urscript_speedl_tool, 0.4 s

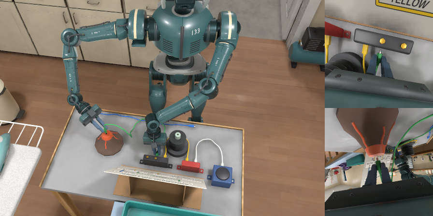R -306 1259 799, 69 44 -58, 64 0 77, 14. L -39 1353 717, 9 96 -26, -98 14 16, 14. Base. Camera 1393, -1 80 59, 100 1 0

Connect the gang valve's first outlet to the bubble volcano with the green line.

speedl(in_tool([0.031, 0.002, 0.016, 0.00, 0.00, 0.00]), a=5) # right
rq_move(255) # right
speedl(in_tool([0.031, -0.002, 0.009, 0.00, 0.00, 0.00]), a=5) # left
rq_move(255) # left
set_base([0.000, 0.000, 0.000])
